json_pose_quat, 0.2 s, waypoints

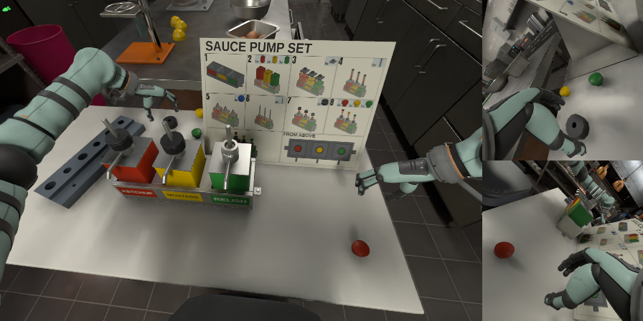R 417 -261 80, -1 0 -100, 26 97 0, 44, tips 12 11 105, 18 67 106, 3 67 106. L 664 315 66, 0 -1 -100, -66 75 0, 69, tips 13 2 104, 20 -80 105, 6 -80 105. Base. Head 6 41. Camera 189 8 479, 59 7 -80, 10 -100 -2
{"right": {"position": [0.417, -0.261, 0.080], "rotation": [0.003, -0.131, -0.991, 0.002], "gripper": 0.044, "thumb": [0.012, 0.011, 0.105], "index": [0.018, 0.067, 0.106], "middle": [0.003, 0.067, 0.106]}, "left": {"position": [0.664, 0.315, 0.066], "rotation": [0.003, 0.352, -0.936, 0.003], "gripper": 0.069, "thumb": [0.013, 0.002, 0.104], "index": [0.020, -0.080, 0.105], "middle": [0.006, -0.080, 0.105]}, "base": [0.000, 0.000, 0.000], "head": [0.099, 0.713]}

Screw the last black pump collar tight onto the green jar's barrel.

{"left": {"position": [0.677, 0.314, 0.055], "rotation": [-0.002, 0.368, -0.930, 0.000], "thumb": [0.012, 0.001, 0.104], "index": [0.020, -0.081, 0.105], "middle": [0.005, -0.081, 0.105]}, "head": [0.099, 0.714]}
